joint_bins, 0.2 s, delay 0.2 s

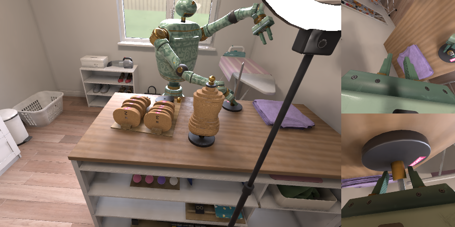R joints 55 -5 -32 39 79 -64 -44, 630 50 843, 27 70 -66, -93 36 0, 50. L joints 129 12 -115 53 127 -62 138, 716 85 1285, 68 -24 -69, -71 5 -71, 30. Torso joints 342. Base. Camera 1213 -1054 1443, -64 55 -53, 62 78 5

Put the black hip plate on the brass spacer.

122 139 126 159 129 110 151 115 128 128 128 128 128 128 128 70 128 128 128 128
